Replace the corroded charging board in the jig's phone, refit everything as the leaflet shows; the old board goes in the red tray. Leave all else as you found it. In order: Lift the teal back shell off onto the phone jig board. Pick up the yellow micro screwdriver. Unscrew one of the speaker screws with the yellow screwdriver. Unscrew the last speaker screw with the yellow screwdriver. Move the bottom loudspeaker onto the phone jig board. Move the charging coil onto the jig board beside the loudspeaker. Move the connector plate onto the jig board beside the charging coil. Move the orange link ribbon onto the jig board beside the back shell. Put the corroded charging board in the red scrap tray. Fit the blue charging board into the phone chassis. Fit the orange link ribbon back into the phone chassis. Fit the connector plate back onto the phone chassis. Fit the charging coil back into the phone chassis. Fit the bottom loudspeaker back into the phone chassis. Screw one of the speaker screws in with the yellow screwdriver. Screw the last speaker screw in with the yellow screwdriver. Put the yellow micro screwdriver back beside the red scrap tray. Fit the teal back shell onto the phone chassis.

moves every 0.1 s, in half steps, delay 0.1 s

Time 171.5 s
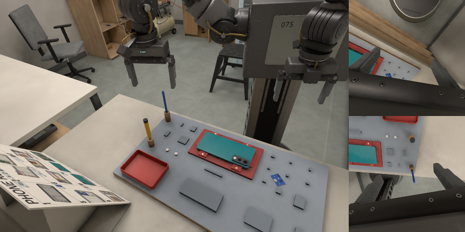C541 R478582380500600500403500525110e474501442 L585602373500600500597500475110e636514342

hold
B500500496
B500500486
B500500472
R499500504 B500500458
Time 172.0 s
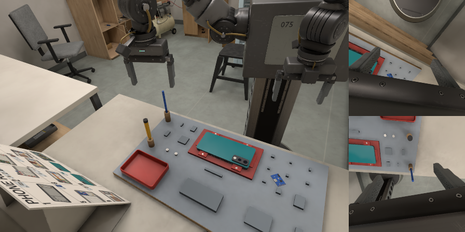C541 R477582382500600500404500528110e474501444 L583602373500600500596500473110e634514342

B500500446
L497500503 B500500436
R499500504 B500500429
B500500424
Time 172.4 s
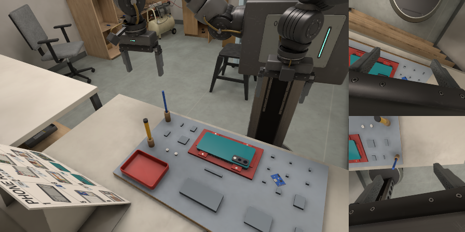C541 R468582405500600500410500543110e474501464 L571602379500600500591500458110e619514339

B500500422
B500500421
B500500426
B500500432
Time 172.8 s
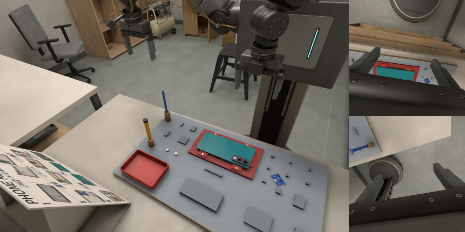C541 R462582438500600500421500562110e481501494 L557602389500600500579500438110e594514340

B500500441
B500500452
R501498496 B500500465
B500500479
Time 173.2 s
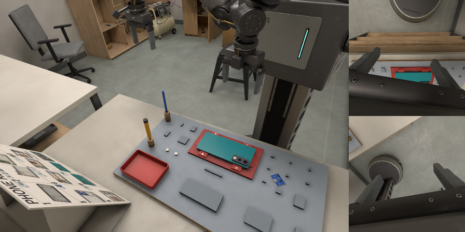C541 R462582462500600500432500574110e491501516 L548602399500600500568500427110e576514345

L501500496
R499500496
hold
hold
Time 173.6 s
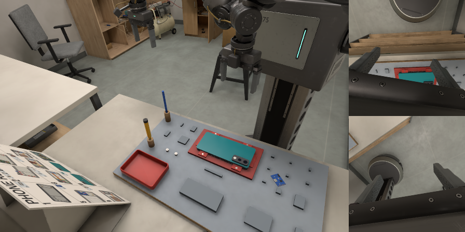C541 R463582465500600500434500575110e494501520 L547602400500600500566500425110e572514346

hold
hold
hold
R501498503498500499500
R500498506497500497500
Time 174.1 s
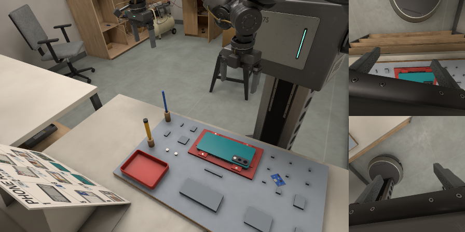C541 R463582465500600500434500575110e494501520 L547602400500600500566500425110e572514346

R500498511495500496500
R501498515493502495500
R504498520489502494500e510512533
R505498523488500492500e512514540
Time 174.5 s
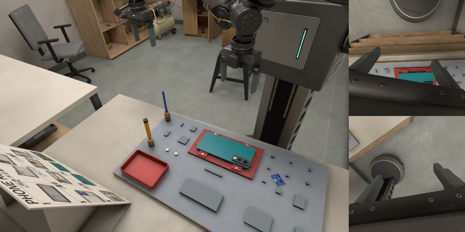C541 R463582467502600497434504575110e494503523 L547602400500600500566500425110e572514346

R506500525484500490500e512520544
R506500525483500488500e510528550
R507502528479498486500e511534555
R510504527477496486500e510540556
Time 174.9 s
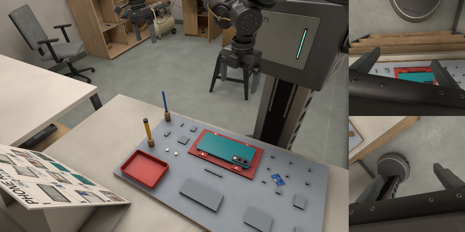C541 R464581472508599487435515575110e496507532 L547602400500600500566500425110e572514346

R513506524474496484500e511548561
R515508518469494485500e509554560
R516510514465490484500e507562560
R518512508464486483500e502570556
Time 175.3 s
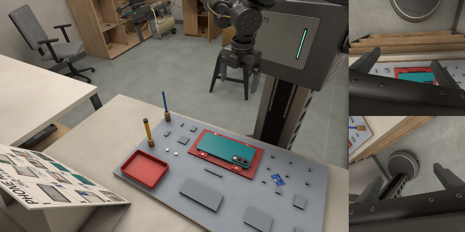C541 R466582476518594470435534568110e499516543 L547602400500600500566500425110e572514346

R520514503462484482500e497580550
R522512493457482483500e495586545
R522512484455478484500
R526510475452474485500
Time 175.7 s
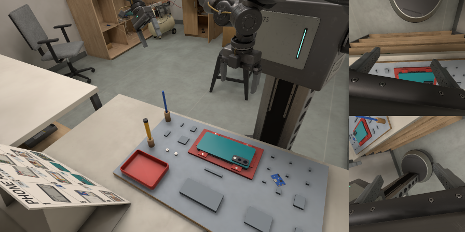C541 R470585477532580450435557549110e499531553 L547602400500600500566500425110e572514346

R526508467450472487500e476598513
R527504459448468486500e466602501
R528498450445466487500e462600489
R528492444444462489500e452592473
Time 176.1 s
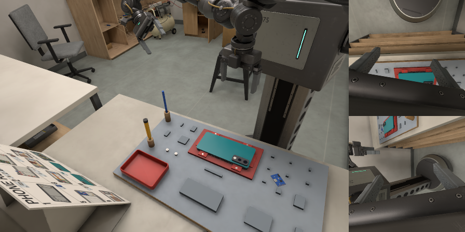C541 R474586471549557434434574515110e494549557 L547602400500600500566500425110e572514346

R530484438443460493500
R531478435444458495500e442574446
R533474431444456497500e439564432
R531470428441454501500e431552417
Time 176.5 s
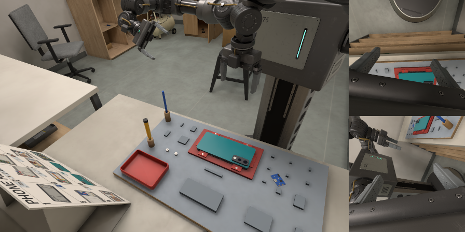C541 R480584460570529434441575470110e485565550 L547602400500600500566500425110e572514346

R526470426435452505500e432532398
R522470423432454508500e432516385
R521468422431458510500e435498378
R523464421431462510500e443484372
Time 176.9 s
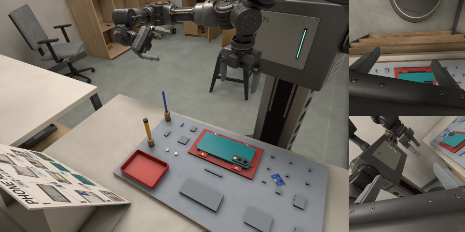C541 R485578446588506452456551426110e472572532 L547602400500600500566500425110e572514346

R525460422435466511500e452464371
R525454422437468512500e462442372
R527450423440472513500e474426373
R528446425444478514500e487418379
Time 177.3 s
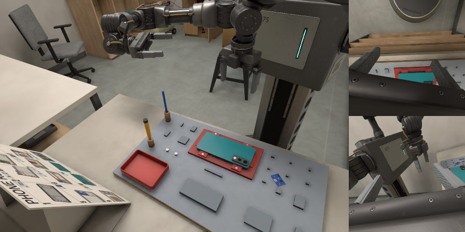C541 R489571431597497475475509404110e462566507 L547602400500600500566500425110e572514346

R531446422450482516500e502404378
R531458416462484523500e513394377
R528490406486490535500e527394380
R522530400513498547500e537408382
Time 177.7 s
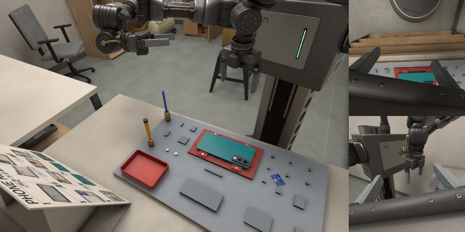C541 R495561416599502489489475404110e461548483 L547602400500600500566500425110e572514346

R510564400533506556500
R496582408547512561500
R482584418547516565500
R469578426545520566500
